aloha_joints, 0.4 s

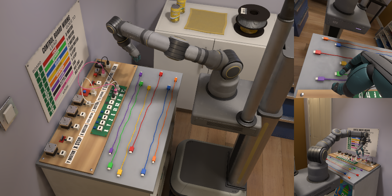R joints -28 62 -66 59 -137 -109 13, 504 -45 999, 9 -38 -92, -83 49 -28, 12, tips 12 22 104, 12 56 105, 5 37 62. Torso joints 571. Base. Camera 163 1054 1960, 17 -66 -74, -97 -24 0
[-0.486, 1.090, -1.149, 1.028, -2.383, -1.895, 0.220, 0.15, 0.012, 0.022, 0.104, 0.012, 0.056, 0.105, 0.005, 0.037, 0.062, 0.571, 0.000, 0.000, 0.000]

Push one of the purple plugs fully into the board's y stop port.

[-0.572, 1.270, -1.153, 0.989, -2.570, -1.890, 0.121, 0.15, 0.012, 0.022, 0.104, 0.012, 0.057, 0.105, 0.005, 0.037, 0.062, 0.571, 0.000, 0.000, 0.000]
